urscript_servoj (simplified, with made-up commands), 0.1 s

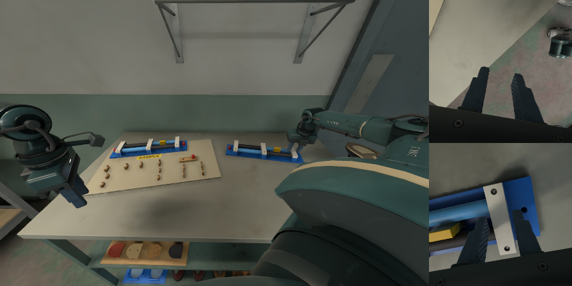R joints 78 101 -94 72 -87 65 22, 280 -736 850, 14 -16 -98, -78 -63 -1, 32. L joints 119 15 -120 86 -59 73 139, 486 58 971, 0 1 -100, -99 16 0, 30. Torso joints 341. Base. Head -40 34. Camera 97 -57 1287, 63 -53 -56, -65 -76 0
right: servoj([1.3690, 1.7659, -1.6419, 1.2487, -1.5209, 1.1274, 0.3791])
right: rq_move(181)
left: servoj([2.0857, 0.2668, -2.0969, 1.5045, -1.0315, 1.2800, 2.4321])
left: rq_move(185)
set_torso([0.341])
set_base([0.000, 0.000, 0.0000])
set_head([-0.7013, 0.5995])

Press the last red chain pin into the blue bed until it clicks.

right: servoj([1.3694, 1.7647, -1.6404, 1.2476, -1.5219, 1.1317, 0.3795])
set_base([0.000, 0.000, -0.0002])
set_head([-0.6999, 0.6000])
